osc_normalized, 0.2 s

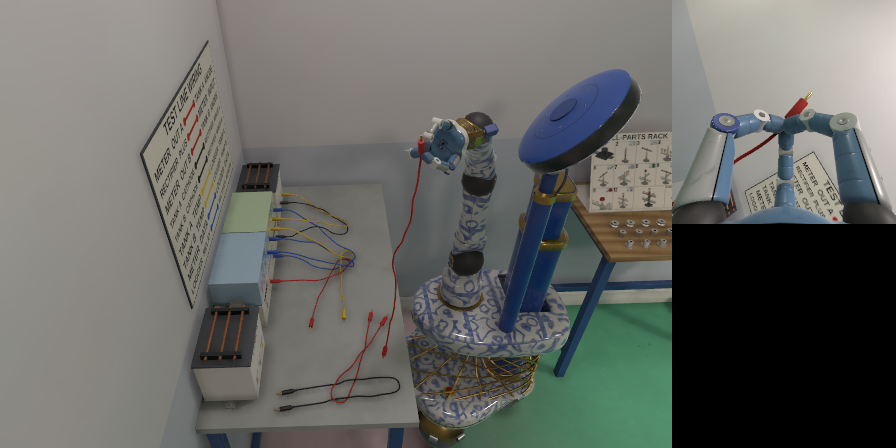R 321 396 676, 62 75 21, 60 -63 49, 0, tips 0 -7 133, 7 4 130, -6 6 134. Base. Camera 474 1165 1134, 1 -78 -63, -100 1 -3

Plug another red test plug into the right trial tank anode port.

[0.000, 0.000, 0.000, 0.000, 0.000, 0.000, 1.00, 0.000, 0.000, 0.000, 0.000, 0.000, 0.000, 0.000, 0.000, 0.000, 0.000, 0.000, 0.000]
